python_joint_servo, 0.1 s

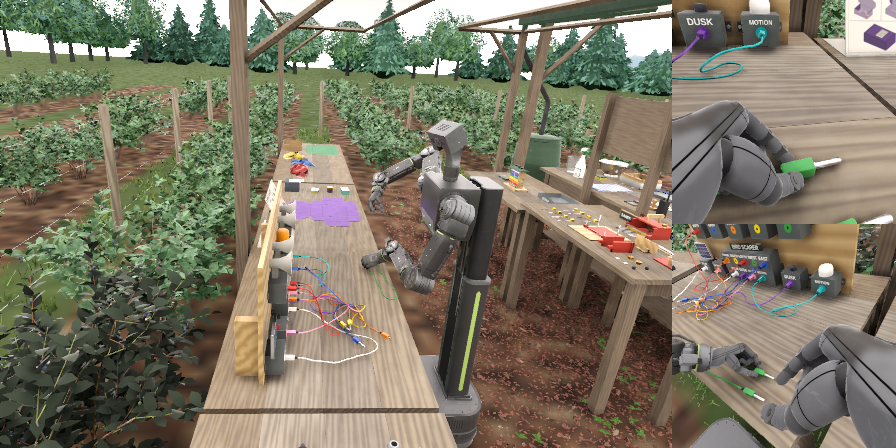R joints 50 115 -79 115 -25 56 147, 275 -372 1021, -36 66 -66, 93 33 -17, 11, tips 13 22 104, 13 56 105, 6 36 63, -8 34 56, -18 33 50. L joints 22 7 -82 100 -22 -64 117, 346 -182 813, 11 -66 -74, -99 -17 1, 1, tips 13 -29 104, 13 -49 105, 5 -37 55, -8 -33 50, -18 -33 44. Torso joints 760. Base. Camera 650 1736 1739, -7 -93 -35, -100 6 5
right.servo_j([0.872, 2.001, -1.378, 2.006, -0.440, 0.980, 2.570])
right.gripper.move(0.011)
right.move_thumb(0.013, 0.022, 0.104)
right.move_index(0.013, 0.056, 0.105)
right.move_middle(0.006, 0.036, 0.063)
right.move_ring(-0.008, 0.034, 0.056)
right.move_little(-0.018, 0.033, 0.050)
left.servo_j([0.380, 0.120, -1.436, 1.741, -0.383, -1.121, 2.044])
left.gripper.move(0.001)
left.move_thumb(0.013, -0.029, 0.104)
left.move_index(0.013, -0.049, 0.105)
left.move_middle(0.005, -0.037, 0.055)
left.move_ring(-0.008, -0.033, 0.050)
left.move_little(-0.018, -0.033, 0.044)
torso.move(0.760)
base.move(0.000, 0.000, 0.000)

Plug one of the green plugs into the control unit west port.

right.move_index(0.013, 0.057, 0.105)
right.move_little(-0.017, 0.033, 0.050)
left.servo_j([0.384, 0.122, -1.431, 1.772, -0.373, -1.138, 2.030])
left.gripper.move(0.000)
left.move_thumb(0.015, -0.048, 0.096)
left.move_index(0.017, -0.030, 0.096)
left.move_middle(0.005, -0.037, 0.054)
left.move_ring(-0.008, -0.034, 0.049)
left.move_little(-0.018, -0.034, 0.043)
